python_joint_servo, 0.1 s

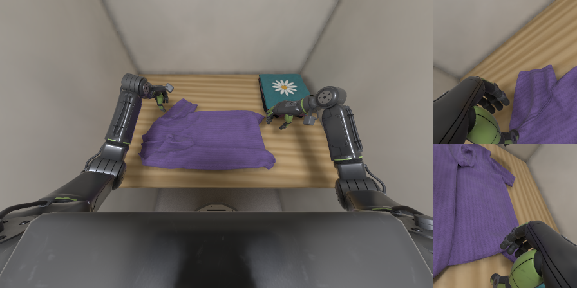R joints 25 35 -9 95 63 -85 -39, 491 -266 131, 0 0 -100, 58 81 0, 42, tips 15 18 125, 21 76 125, 4 75 125, -13 76 121, -28 78 109. L joints 36 22 -17 86 21 -78 15, 605 251 135, 1 0 -100, -100 0 -1, 42, tips 15 -18 124, 21 -75 125, 4 -75 125, -13 -76 122, -28 -78 109. Torso joints 475. Base. Head 0 60. Camera 90 -1 647, 50 0 -87, 0 -100 0
right.servo_j([0.433, 0.609, -0.150, 1.661, 1.105, -1.492, -0.682])
right.gripper.move(0.042)
right.move_thumb(0.015, 0.018, 0.125)
right.move_index(0.021, 0.076, 0.125)
right.move_middle(0.004, 0.075, 0.125)
right.move_ring(-0.013, 0.076, 0.121)
right.move_little(-0.028, 0.078, 0.109)
left.servo_j([0.627, 0.382, -0.303, 1.500, 0.362, -1.362, 0.263])
left.gripper.move(0.042)
left.move_thumb(0.015, -0.018, 0.124)
left.move_index(0.021, -0.075, 0.125)
left.move_middle(0.004, -0.075, 0.125)
left.move_ring(-0.013, -0.076, 0.122)
left.move_little(-0.028, -0.078, 0.109)
torso.move(0.475)
base.move(0.000, 0.000, 0.000)
head.move(-0.001, 1.046)

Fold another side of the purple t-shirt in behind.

right.servo_j([0.443, 0.607, -0.155, 1.649, 1.104, -1.492, -0.687])
right.move_thumb(0.015, 0.018, 0.124)
right.move_index(0.021, 0.075, 0.125)
left.servo_j([0.631, 0.380, -0.305, 1.489, 0.362, -1.358, 0.261])
left.move_ring(-0.013, -0.075, 0.122)
base.move(0.005, 0.000, 0.000)
head.move(-0.003, 1.045)
